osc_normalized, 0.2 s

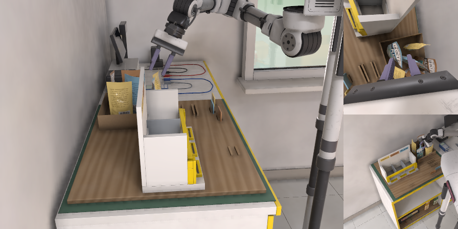R 677 223 196, 32 37 -87, 83 34 45, 34. Base. Camera 231 1289 527, 32 -86 -40, -94 -34 -3

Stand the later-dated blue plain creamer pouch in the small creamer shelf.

[0.022, 0.023, -0.024, -0.101, 0.190, -0.001, 0.38, 0.000, 0.000, 0.000]
